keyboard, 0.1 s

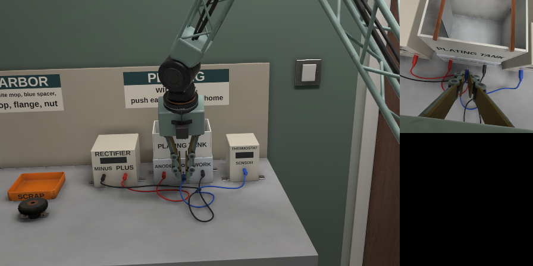R -59 523 1201, -1 95 32, 100 0 5, 10. Base. Camera 584, -1 32 95, 100 2 0

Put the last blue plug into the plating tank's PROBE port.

> w2 x10
